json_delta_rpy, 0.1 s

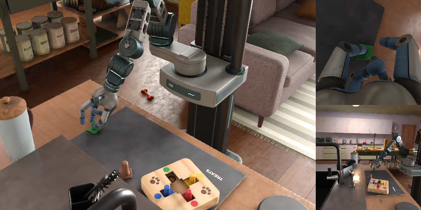R 530 -120 831, 43 -22 -88, -45 -89 0, 23, tips 0 -19 158, 48 0 158, 0 23 159, 23 0 98. Camera 1205 759 1712, -62 -51 -59, -64 77 0

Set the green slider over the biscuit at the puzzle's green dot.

{"arm": {"grip": 0.09, "middle": {"middle_x": 0.0, "middle_y": -3.0, "middle_z": -0.6}}}
